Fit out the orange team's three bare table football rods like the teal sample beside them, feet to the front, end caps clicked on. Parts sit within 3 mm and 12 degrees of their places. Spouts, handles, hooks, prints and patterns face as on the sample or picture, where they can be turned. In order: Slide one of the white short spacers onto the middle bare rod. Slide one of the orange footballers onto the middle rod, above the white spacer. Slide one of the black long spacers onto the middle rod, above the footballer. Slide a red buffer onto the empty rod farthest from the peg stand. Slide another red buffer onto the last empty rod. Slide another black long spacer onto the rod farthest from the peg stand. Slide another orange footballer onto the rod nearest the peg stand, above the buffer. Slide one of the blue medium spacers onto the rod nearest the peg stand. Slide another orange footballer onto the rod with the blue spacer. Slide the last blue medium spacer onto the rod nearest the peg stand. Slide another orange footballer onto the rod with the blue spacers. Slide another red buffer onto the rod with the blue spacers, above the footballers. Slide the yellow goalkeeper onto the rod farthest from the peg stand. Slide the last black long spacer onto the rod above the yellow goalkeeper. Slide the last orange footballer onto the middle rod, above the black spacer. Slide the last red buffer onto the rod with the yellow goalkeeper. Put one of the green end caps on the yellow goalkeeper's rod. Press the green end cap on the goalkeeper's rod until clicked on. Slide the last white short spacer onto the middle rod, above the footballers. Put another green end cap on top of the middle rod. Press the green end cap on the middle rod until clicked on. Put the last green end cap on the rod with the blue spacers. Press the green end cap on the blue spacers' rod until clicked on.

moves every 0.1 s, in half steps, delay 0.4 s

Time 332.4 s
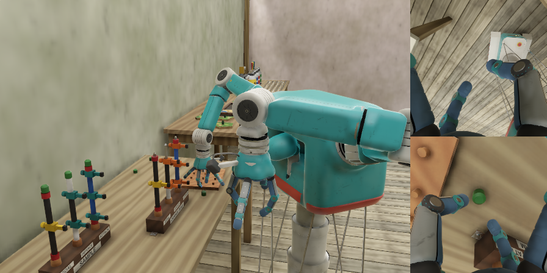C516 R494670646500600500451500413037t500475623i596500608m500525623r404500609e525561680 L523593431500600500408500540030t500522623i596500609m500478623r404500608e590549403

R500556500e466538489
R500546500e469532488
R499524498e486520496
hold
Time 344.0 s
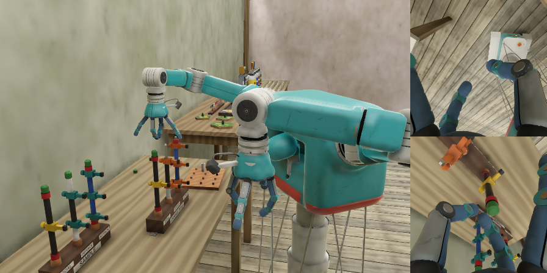C516 R456595588499600499472499404018t500484622i589500614m500515622r411500614e493554653 L523593431500600501408500540030t500522623i596500609m500478623r404500608e590549403

R535498605r499500499
R532510603502498499500
R531524599
R529542594
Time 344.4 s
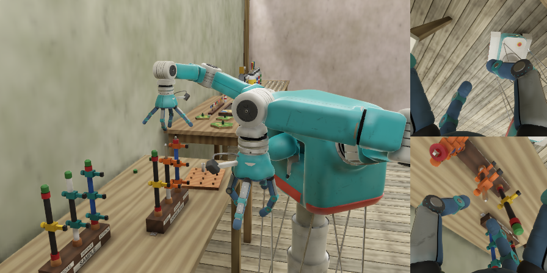C516 R463592611499600499473499404033t500476623i596500609m500524623r405500609e510551669 L523593431500600501408500540030t500522623i596500609m500478623r404500608e590549403

R528554590
R527562586
R526564582500498500500
R526568582
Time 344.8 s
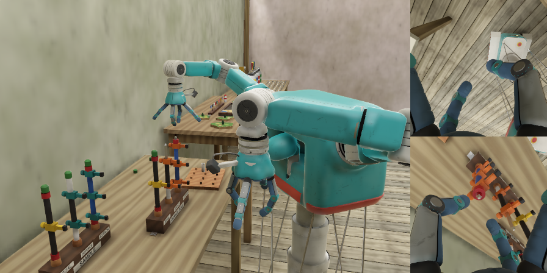C516 R470596632499600500474500404034t500476623i596500608m500524623r404500608e529548678 L523593431500600501408500540030t500522623i596500609m500478623r404500608e590549403

R525568580e539496505
R524568583
R524566583
R526568582
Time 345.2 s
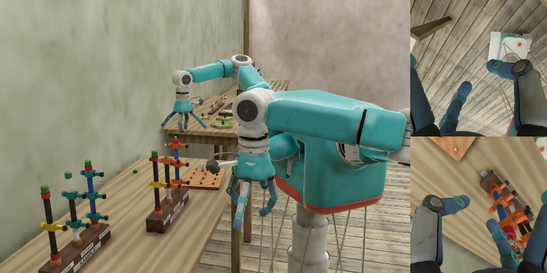C516 R476610651499600500474500403034t500476623i596500608m500524623r404500608e542545681 L523593431500600501408500540030t500522623i596500609m500478623r404500608e590549403

R525568580
R525566580500498500500
R525568580
R526568582
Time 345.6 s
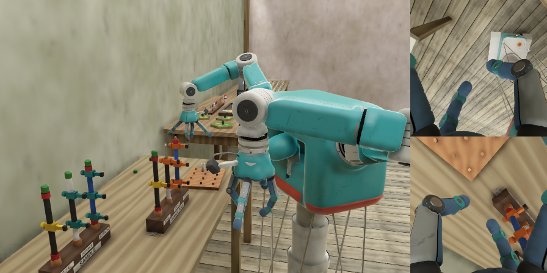C516 R481625669499600500474500403034t500476623i596500608m500524623r404500608e547544681 L523593431500600501408500540030t500522623i596500609m500478623r404500608e590549403

R526568582
R525568580
R524564576
R521554567
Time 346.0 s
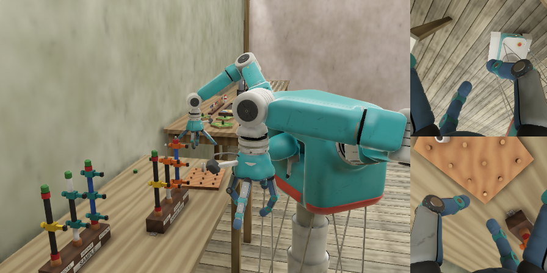C516 R486640686499600500475500403034t500476623i596500608m500524623r404500608e545546681 L523593431500600501408500540030t500522623i596500609m500478623r404500608e590549403

R516542554502498499500
R508522529
R505506509
hold
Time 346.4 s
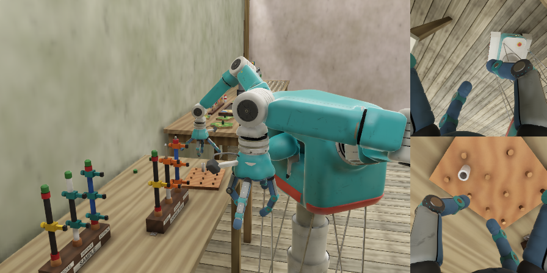C516 R492655703499600500475500403034t500476623i596500608m500524623r404500608e538551682 L523593431500600501408500540030t500522623i596500609m500478623r404500608e590549403

hold
hold
hold
R499498498
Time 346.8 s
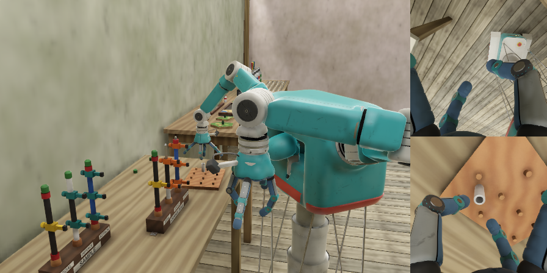C516 R493659708500600501476501403034t500476623i596500608m500524623r404500608e536553682 L523593431500600500408500540030t500522623i596500609m500478623r404500608e590549403

hold
R499498498
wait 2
R500498500
R500514500t500502499m500497499
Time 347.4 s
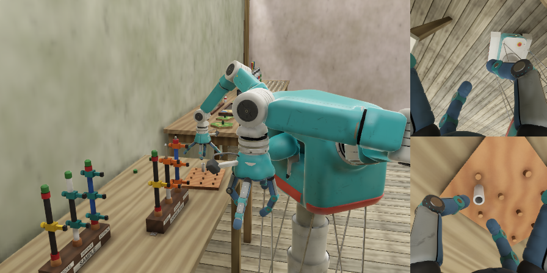C516 R493659708500600501476501403034t500476623i596500608m500524623r404500608e536553682 L523593431500600500408500540030t500522623i596500609m500478623r404500608e590549403

R500542500t500510496i497500503m500485494r503500502
R501556502t500503499i500500501m500495498r500500501
R501546502t500510496i497500503m500485493r502500502
R502526499t500499501i500500499m500501501r499500499
R502510499t500506498i499500501m500492497r503500503
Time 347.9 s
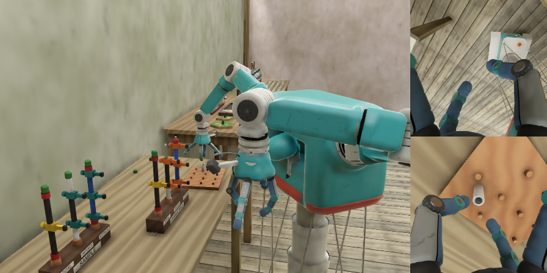C516 R493663708500600501476501403026t500480622i596500609m500519621r405500609e533555682 L523593431500600500408500540030t500522623i596500609m500478623r404500608e590549403

Rt500493504i503500497m500511506r498500499
Ri503500497m500511505
Rt500492503m500512504
Rt500498501i503500497m500504501
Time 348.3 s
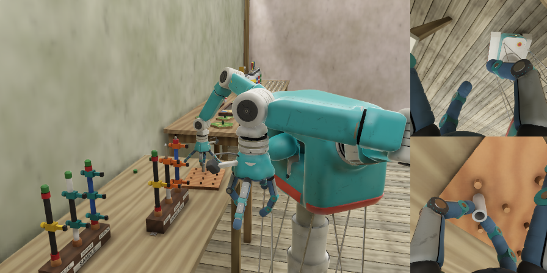C516 R493670708500600501476501403014t500484620i593500611m500512619r405500610e528559681 L523593431500600501408500540030t500522623i596500609m500478623r404500608e590549403

hold
Rt500501499m500499499r498500498
Rt500507499i503500497m500494499r499500499
hold
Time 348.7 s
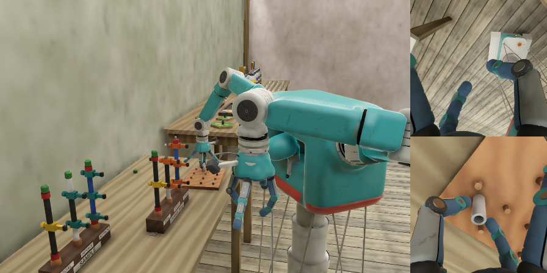C516 R493670708500600501476501403032t500477624i593500611m500523624r405500610e528560681 L523593431500600500408500540030t500522623i596500609m500478623r404500608e590549403

Rm500495500
Rt500505500m500496500
Rt500504500m500496500r498500498
Rt500505500m500495500
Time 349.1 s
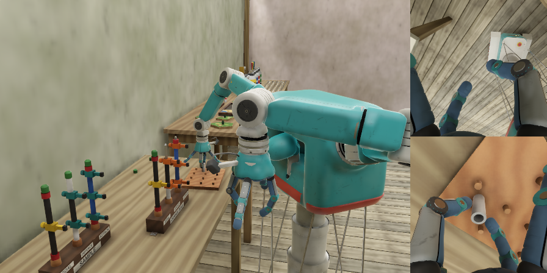C516 R493670708500600501476501403023t500483623i593500611m500519623r405500610e528560681 L523593431500600500408500540030t500522623i596500609m500478623r404500608e590549403

Rt500501500m500499500
Rt500503498i502500498m500495497r499500499
Rt500506496i499500500m500490494r502500501
Ri497500503r504500504
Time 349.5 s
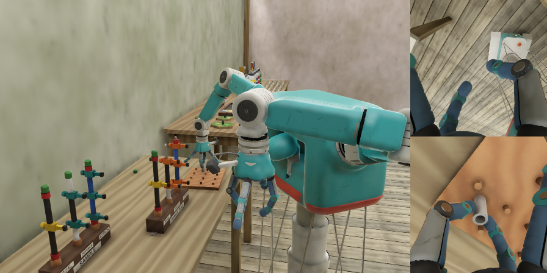C516 R493670708500600501476501403015t500487623i593500611m500515623r406500610e528560681 L523593431500600500408500540030t500522623i596500609m500478623r404500608e590549403

R502490499t500507497i496500503m500491496r505500504
R499466498t500507497i496500503r504500503
R497440490r504500503
R492422471i496500502m500490496
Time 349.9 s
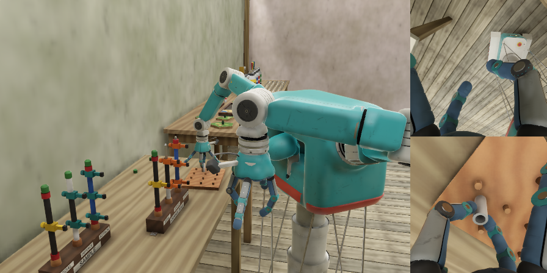C516 R493670708500600501476501403012t500488623i590500614m500514622r409500613e528560681 L523593431500600500408500540030t500522623i596500609m500478623r404500608e590549403

R487412456i498500501
R483414442t500507496i498500501m500489495r502500501
R481418435500502500500i495500503e546474499
R480422431e544482500
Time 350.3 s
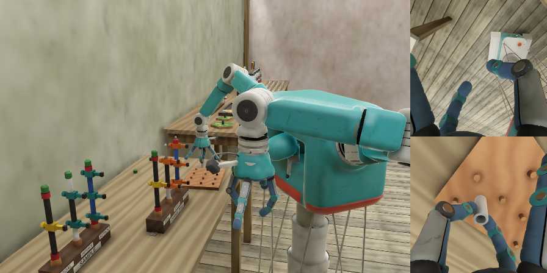C516 R492660705499600501476501403012t500488623i586500617m500514623r413500616e535553682 L523593431500600500408500540030t500522623i596500609m500478623r404500608e590549403

R477424429m500489494r503500502
R480424431m500488494r504500502
R479424429t500508496r503500502
R477424429498502501500
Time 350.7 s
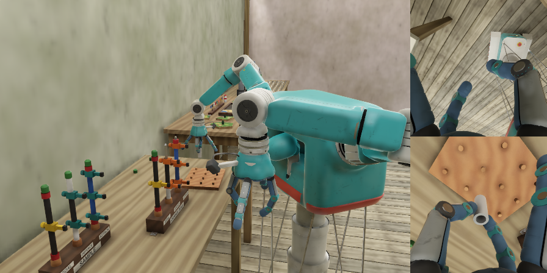C516 R488642692499600501475501403012t500489622i581500619m500514623r416500618e546546682 L523593431500600500408500540030t500522623i596500609m500478623r404500608e590549403

R477424429r502500501
R479424429r501500500
R479426429
R479424429r501500500
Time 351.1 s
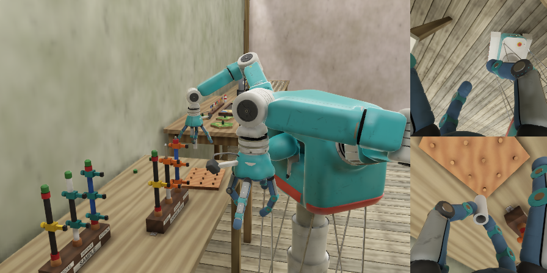C516 R483626676499600501475501403012t500488622i580500620m500514623r419500620e550544681 L523593431500600500408500540030t500522623i596500609m500478623r404500608e590549403

R477426429r503500501
R477426428
R476432424499502498500r503500501
R475440415
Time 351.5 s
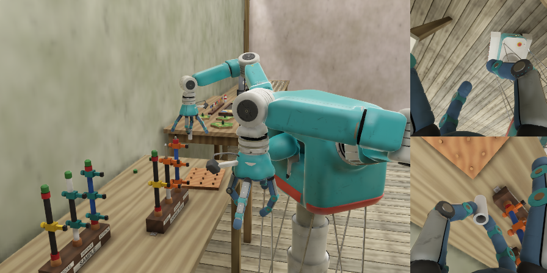C516 R478610661499600500474500403012t500488622i580500620m500514623r421500620e547544681 L523593431500600500408500540030t500522623i596500609m500478623r404500608e590549403

R474454412
R471468406
R470478403
R469488401498502501500
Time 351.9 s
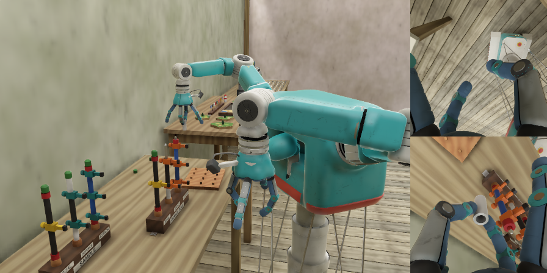C516 R473596644500600500473500404012t500488622i580500620m500514623r424500621e536547680 L523593431500600500408500540030t500522623i596500609m500478623r404500608e590549403

R468494399e413514452
R471498400e415512444
R473498406e425510443
R478500423
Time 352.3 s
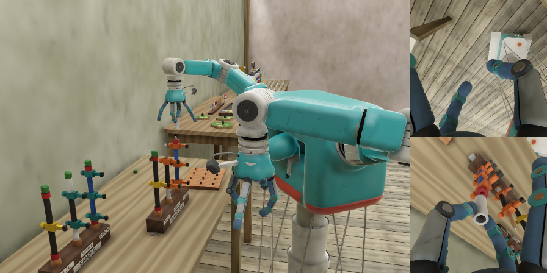C516 R467591624500600500473500404012t500488622i580500620m500514623r425500622e517551673 L523593431500600500408500540030t500522623i596500609m500478623r404500608e590549403

R484498446501502502500
R494498471
R499496488
hold
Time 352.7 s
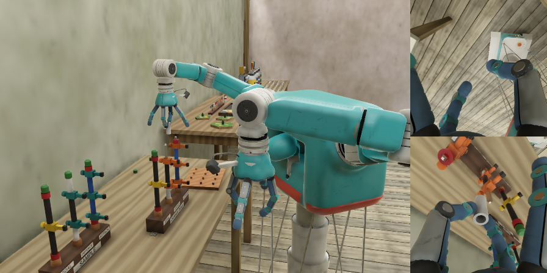C516 R460591604501600500473500404012t500488622i580500620m500514623r425500622e501553662 L523593431500600500408500540030t500522623i596500609m500478623r404500608e590549403

R501498502
hold
hold
hold
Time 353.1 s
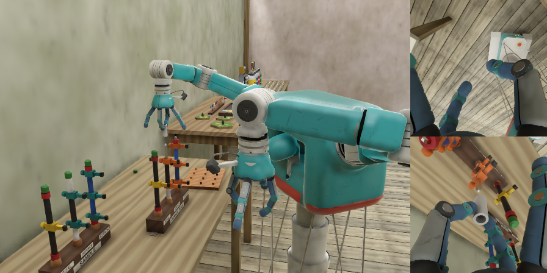C516 R459591600500600500472500404012t500488622i580500620m500514623r425500622e498553658 L523593431500600500408500540030t500522623i596500609m500478623r404500608e590549403

hold
R502496501
hold
R502496501
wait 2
R501506504499500498500
R499518504501500498500t500506497m500490495
R499526504m500491496
R501532502t500505498m500492497r499500500
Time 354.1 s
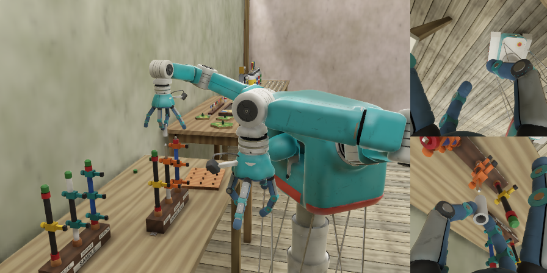C516 R459591600500600500472500404012t500488622i580500620m500514623r425500622e498553659 L523593431500600500408500540030t500522623i596500609m500478623r404500608e590549403

R502534499i501500499m500493497r498500499
R502536499r497500499
R502542499t500505498r497500499
R502550501t500504498m500493497r497500499
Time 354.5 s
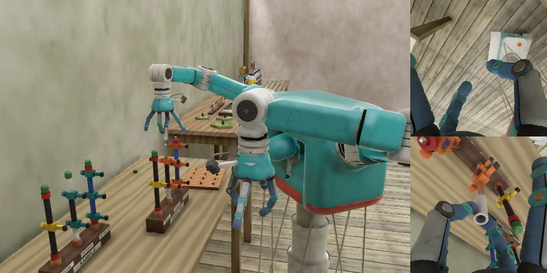C516 R459597601501600501472501404012t500488623i580500620m500514623r424500622e498555659 L523593431500600500408500540030t500522623i596500609m500478623r404500608e590549403

R502554501m500494497r498500499
R501550502r498500499
R500532500i501500499
hold
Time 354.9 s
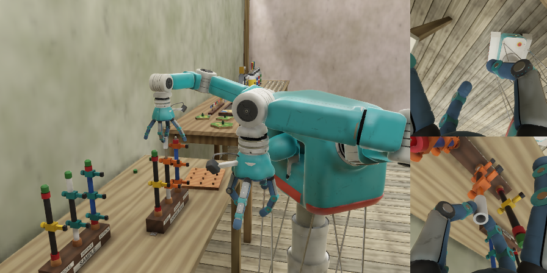C516 R459607601501600501472501404013t500488623i580500620m500514623r421500620e498559660 L523593431500600500408500540030t500522623i596500609m500478623r404500608e590549403

Rr499500499
hold
Rt500503499i501500500m500495498
R502498501t500501499i501500500m500498499
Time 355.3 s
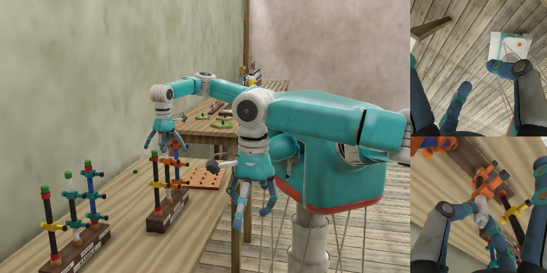C516 R459614601501600501472501404013t500488623i581500619m500514623r419500619e498561661 L523593431500600500408500540030t500522623i596500609m500478623r404500608e590549403

R502500501t500499500i499500500m500501500r500500501
R501498502t500498500m500502500
R501490502t500497500m500503500r501500501
R503466503t500496500m500504500r501500500
R507442510t500490500i508500496m500508500r497500497
R516426535498500501500i511500494r493500495e531464522
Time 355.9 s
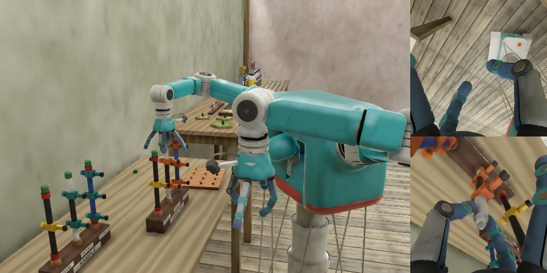C516 R459614601501600501472501404016t500486623i581500619m500516623r417500619e498561661 L523593431500600500408500540030t500522623i596500609m500478623r404500608e590549403

R526424561i509500494r489500493
R537438583i507500494r490500493
R542458594500502500500r492500494
R544474600i505500495r495500496
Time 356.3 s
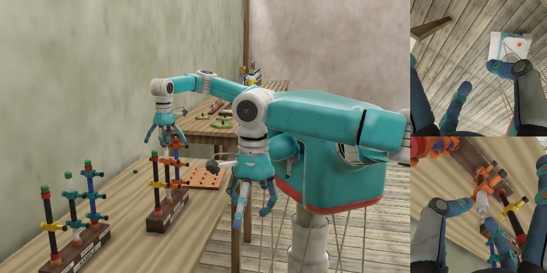C516 R460604604501600500472500404031t500478623i588500615m500522623r416500617e501557663 L523593431500600501408500540030t500522623i596500609m500478623r404500608e590549403

R545486604
R545492604
R545496604500502500500r499500499
R543498604
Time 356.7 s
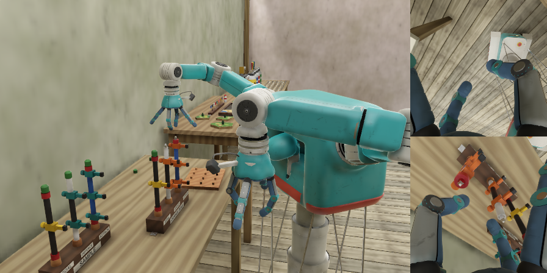C516 R468595623500600499471499404035t500476623i591500613m500524623r405500610e519550674 L523593431500600501408500540030t500522623i596500609m500478623r404500608e590549403

R545498604e593484511
R545498604
R543496604500502500500
R542498602
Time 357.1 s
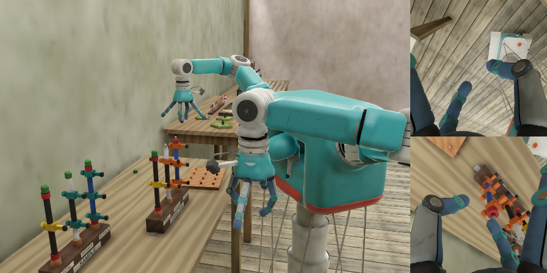C516 R478594645500600499470499405035t500476623i592500612m500524623r404500609e541545680 L523593431500600501408500540030t500522623i596500609m500478623r404500608e590549403

R544498602502502499500
R545498604
R545498604
R542498602
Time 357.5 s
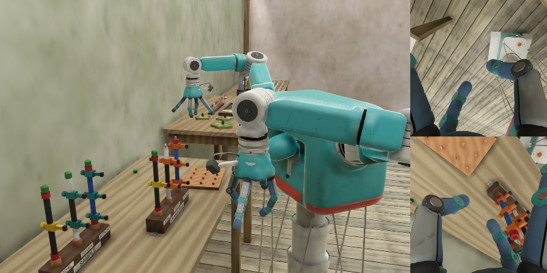C516 R487594667499600499469499405035t500476623i592500612m500524623r405500610e558542681 L523593431500600501408500540030t500522623i596500609m500478623r404500608e590549403

R542498600500502500500e527508499
R538498587
R530498568
R516498539
